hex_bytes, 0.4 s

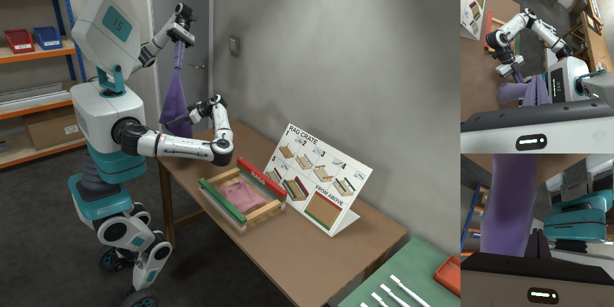R -246 723 1308, -85 50 15, -18 0 -98, 2. L -205 462 1354, -4 71 -70, -59 -58 -55, 2. Base. Camera 941, 2 56 83, 100 -4 0

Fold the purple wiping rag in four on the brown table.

7EC9A56179529FA928FFF6EC83578F9717DB90BF8C800800800
